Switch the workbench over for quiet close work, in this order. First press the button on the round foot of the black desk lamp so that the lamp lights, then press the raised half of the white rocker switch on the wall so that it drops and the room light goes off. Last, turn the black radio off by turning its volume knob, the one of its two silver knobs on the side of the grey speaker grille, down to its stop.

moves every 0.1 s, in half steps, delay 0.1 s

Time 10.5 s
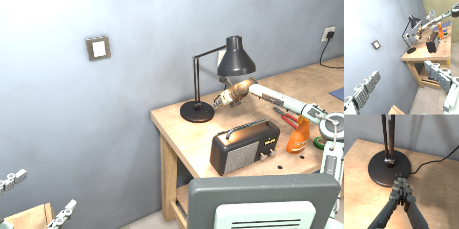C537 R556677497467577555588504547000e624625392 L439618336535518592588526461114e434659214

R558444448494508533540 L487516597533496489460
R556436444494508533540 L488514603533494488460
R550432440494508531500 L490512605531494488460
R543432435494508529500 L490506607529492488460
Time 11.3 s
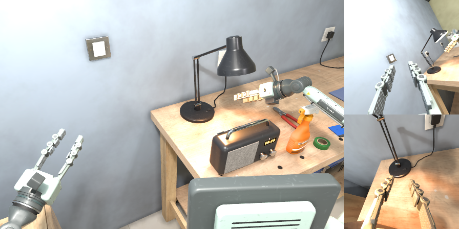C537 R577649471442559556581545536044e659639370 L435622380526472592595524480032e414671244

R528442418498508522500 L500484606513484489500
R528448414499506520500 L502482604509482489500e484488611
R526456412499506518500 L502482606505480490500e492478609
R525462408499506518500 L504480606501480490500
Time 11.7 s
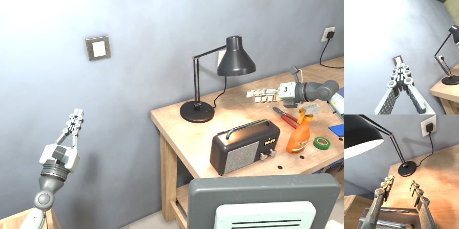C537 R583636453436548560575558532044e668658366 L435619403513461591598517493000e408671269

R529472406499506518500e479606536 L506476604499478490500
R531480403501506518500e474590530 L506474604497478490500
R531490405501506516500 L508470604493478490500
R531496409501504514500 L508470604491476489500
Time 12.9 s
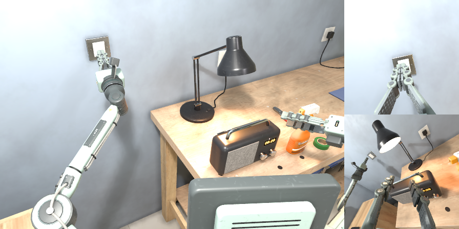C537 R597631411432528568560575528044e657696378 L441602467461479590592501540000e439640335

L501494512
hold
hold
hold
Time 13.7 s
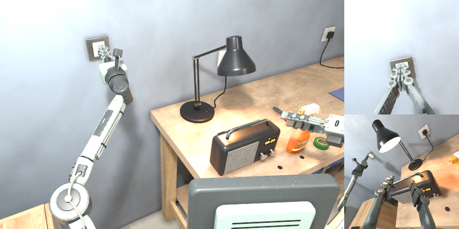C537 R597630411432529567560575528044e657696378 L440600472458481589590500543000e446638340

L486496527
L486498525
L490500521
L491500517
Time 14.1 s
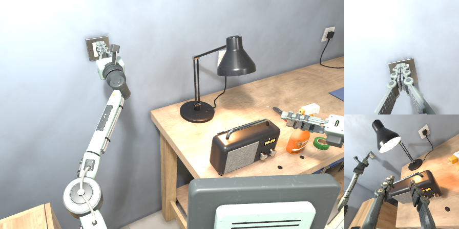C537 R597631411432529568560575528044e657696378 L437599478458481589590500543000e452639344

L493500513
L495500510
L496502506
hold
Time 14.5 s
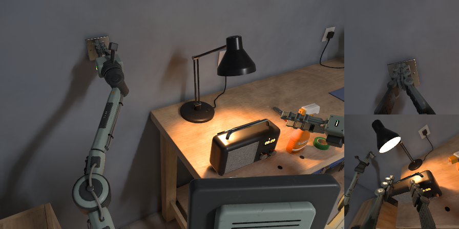C537 R597630411432529568560575528044e657696378 L436599481458481589590500543000e456639347

L502502498
L505502490
L512500475
L521496460
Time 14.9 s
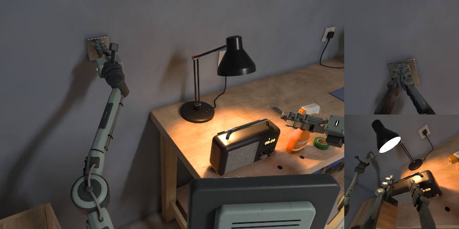C537 R597631411432529567560575528044e657696378 L436599480458481589590500543000e454639346

L530496446
L537498433
L539496427
L541494427e461482455
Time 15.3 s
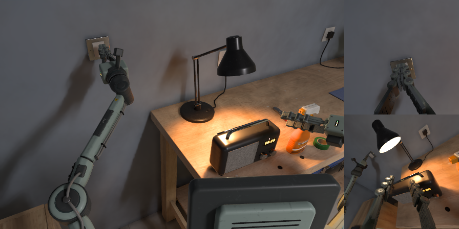C537 R597631411432529567560575528044e657696378 L443599468458481589590500543000e444638337

L543494427
L541496427
L535496433
L530496444
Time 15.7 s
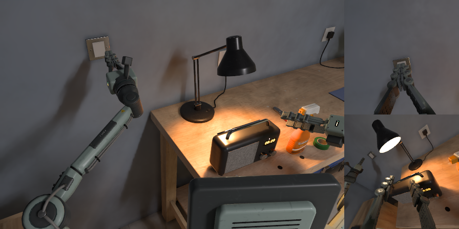C537 R597631411432529567560575528044e657696378 L452598452458481589590500543000e436635328

L523496458
L514498473
hold
L502500498
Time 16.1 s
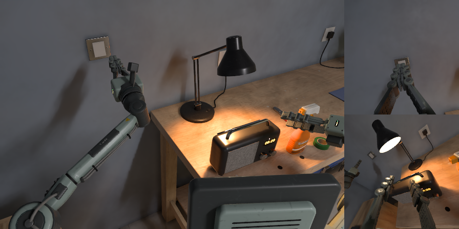C537 R597631411432529567560575528044e657696378 L457597442458481589590500543000e433634323

hold
hold
hold
R500506500e500506500 L500506500e502502498
R500516500e500516500 L500516500e502512498
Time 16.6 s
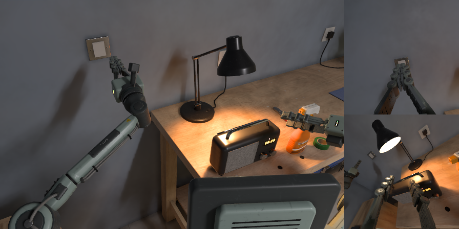C537 R597631411432529567560575528044e657696378 L457597442458481589590500543000e433634323

R500526500e502528500 L498526500e500526498
R500536500e500536500 L498536500e500536500
R500546500e498548500 L500546500e498544500
R500554500e492556503 L500554500e496548500
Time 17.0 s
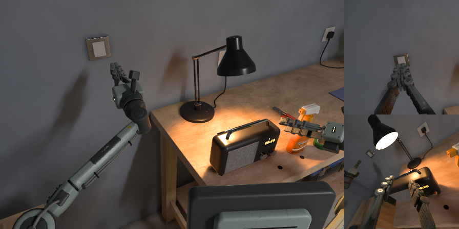C537 R597638411432529567560575528044e657701378 L457604442458481589590500543000e433639323

R500548500e494550502 L500548500e498544500
R500540500e500542500 L500542500e500540500
R500538500e502538498 L500538500e500540500
R500538502e502538500 L500538500e500538500
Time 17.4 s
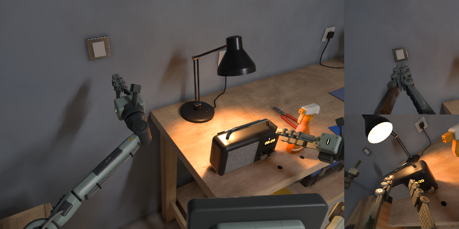C537 R597648411432529568560575528044e656712378 L457615442458481589590500543000e432648323

R500540500e500540500 L500540500e500538500
R500538500e500538500 L500538500e500538500
R500536500e502536500 L500536502e500538500
R500538500e500538500 L500538500e500540500
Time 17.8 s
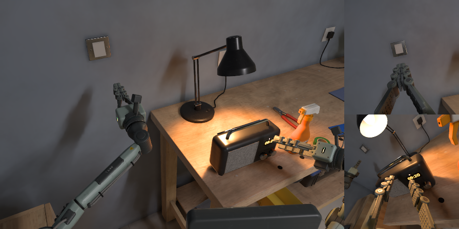C537 R597657411432529567560575528044e656721378 L457623442458481589590500543000e432657323

R500538500e502538500 L502538500e500538500
R500538500e500538500 L500538500e500538500
R500538500e500538500 L500538500e500538500
R500536500e500538500 L500538500e500538500
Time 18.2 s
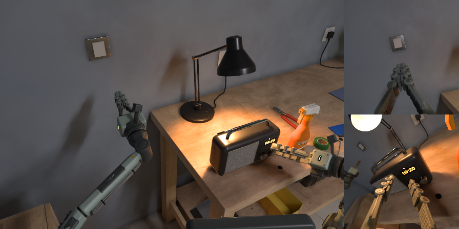C537 R597665411432529567560575528044e656729378 L457631442458481589590500543000e432665323

R500536500e502536500 L500536500e500536500
R500536500e502536500 L500536500e500536500
R500536500e502536500 L500536500e500538500
R500536500e502536500 L500536500e500538500
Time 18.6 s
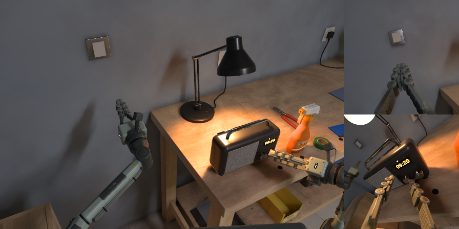C537 R597673411432529567560575528044e656737378 L457640442458481589590500543000e432674323

R500532500e504532500 L500532500e502536500
R500524500e506524498 L500524500e504530500
R500512500e504512500 L500512500
Re500502500
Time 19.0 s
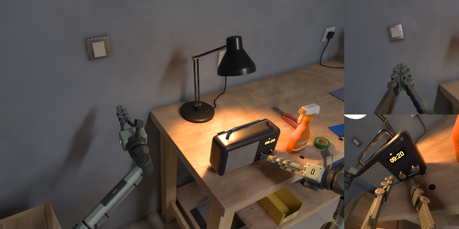C537 R597679411432529567560575528044e657744378 L457646442458481589590500543000e433681323

hold
hold
hold
hold
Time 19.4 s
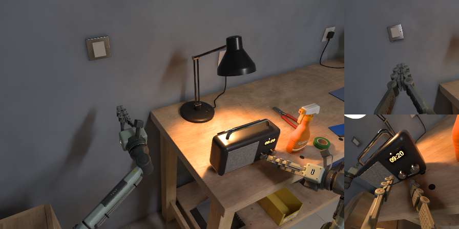C537 R597679411432529567560575528044e657744378 L457646442458481589590500543000e433682323

R496502504
R493502509
R491504513
R489506515
R487506517
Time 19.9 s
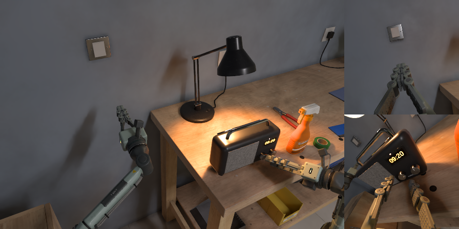C537 R596680413432529567560575528044e657745378 L457646442458481589590500543000e433682323

R487504517
R489502515
R491502513
R493502509
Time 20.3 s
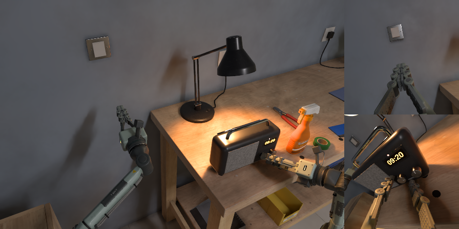C537 R593681417432529567560575528044e657745378 L457646442458481589590500543000e433682323

R496502506
R498500502
hold
R500500500
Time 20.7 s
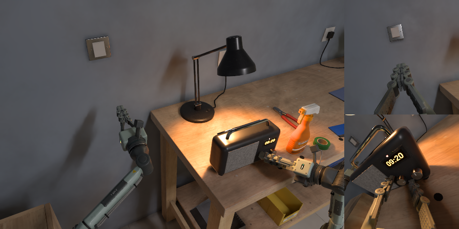C537 R592681418432529567560575528044e657745378 L457646442458481589590500543000e433682323

hold
R500500500500500502480
hold
R500500500500500500500
hold
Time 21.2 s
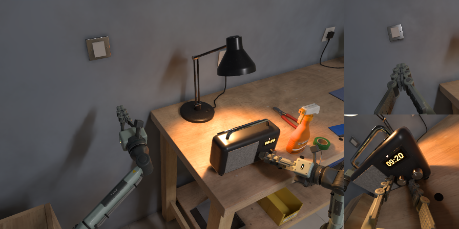C537 R592681418432528567559576528044e656745378 L457646442458481589590500543000e433682323

hold
hold
R500500500500500498500
R500500500503500492500
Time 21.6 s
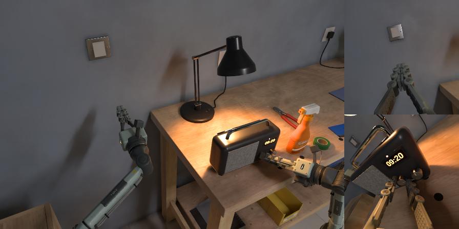C537 R592681418432528567559575528027e657745378 L457646442458481589590500543000e433682323

R500500500507500485496
R498500500510500477500
R498500500514500471500
R498500500516500469500
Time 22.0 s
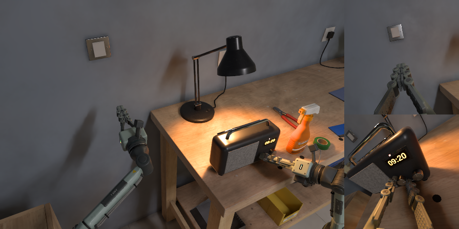C537 R592681418435532569567567532027e659741377 L457646442458481589590500543000e433682323

R498500500516500469500
R498500500514500469500
R498500500514500471500
R498500500514500471500
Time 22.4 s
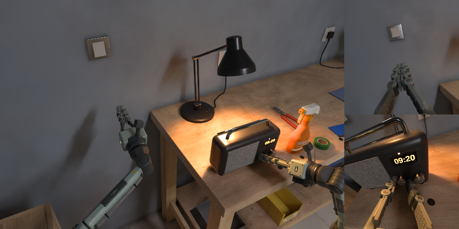C537 R591680418444539573581545538027e663733374 L457646442458481589590500543000e433682323

R498500500516500469500
R498500500516500469500
R498500500514500469500
R498500500514500469500
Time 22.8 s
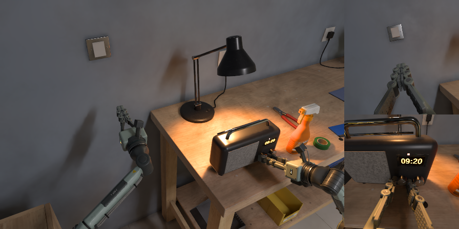C537 R591680418454542578589520542027e665726372 L457646442458481589590500543000e433682323

R498500500514500469500
R498502500514500469500
R500502500514498469500
R500502500514498469500
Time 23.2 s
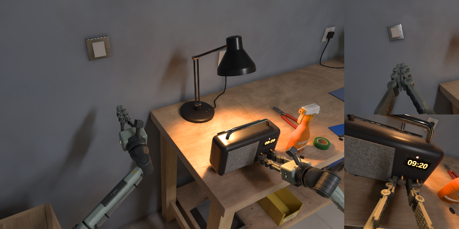C537 R591680418464543583590494542027e667719368 L457646442458481589590500543000e433682323

R500502500514500469500
R498502500514500469500
R500502500514500469500
R500502500514500469500
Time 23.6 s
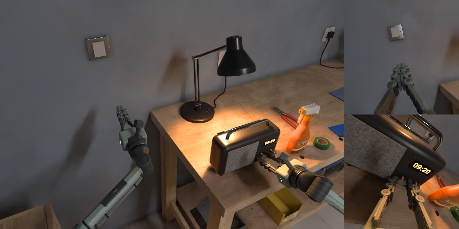C537 R590680417474541587586468540027e668713366 L457646442458481589590500543000e433682323

R500502500514500469500
R500502500514500469500
R500502500514500471500
R500502500512500475500
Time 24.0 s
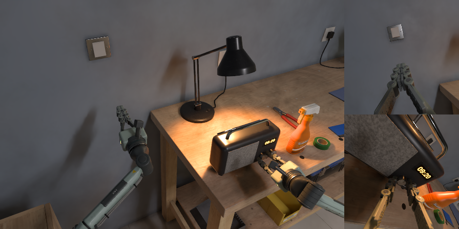C537 R590680417484536592575444535027e669709364 L457646442458481589590500543000e433682323

R500502500509500481500
R500502500505500488500
R500500500503500490500
hold
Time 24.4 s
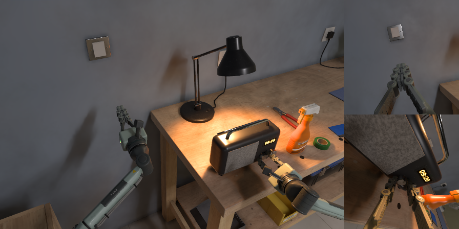C537 R590681417489531594566431531027e669707364 L457646442458481589590500543000e433682323

R500500500
hold
hold
R500500500500500500517
hold
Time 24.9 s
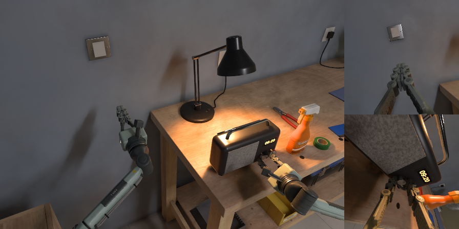C537 R590681417489531594564429530027e669706363 L457646442458481589590500543000e433682323

hold
hold
hold
hold
